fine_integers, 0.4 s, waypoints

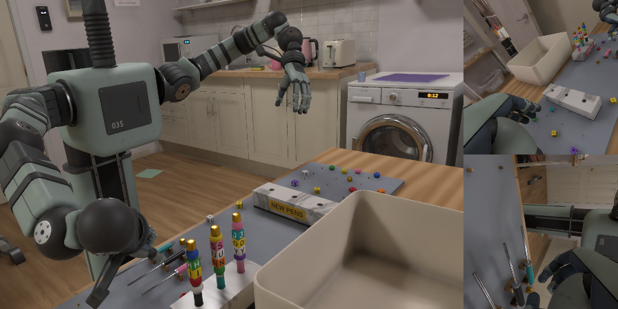R 522 -220 55, 6 64 -76, -99 13 3, 8, tips 15 25 90, 15 54 91, 5 37 63, -8 34 56. L 471 267 217, -15 -31 -94, -90 43 1, 81, tips 13 10 103, 18 -89 104, 3 -89 105, -11 -90 102. Base. Camera 1002 -510 410, -66 68 -32, 74 67 -8
52233,-22050,5533,-16811,19333,6511,813,1474,2469,9024,1488,5433,9128,510,3652,6270,-838,3366,5565,47129,26707,21692,15177,-23876,2602,8060,1262,1030,10332,1773,-8901,10427,338,-8950,10526,-1054,-9013,10209,0,0,0

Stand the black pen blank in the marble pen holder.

52295,-21941,4574,-17877,18399,6491,846,1477,2461,9025,1484,5442,9185,504,3655,6283,-839,3364,5570,47091,26675,21736,15172,-23873,2604,8060,1263,1030,10332,1773,-8901,10426,338,-8950,10526,-1054,-9013,10209,3,16,4
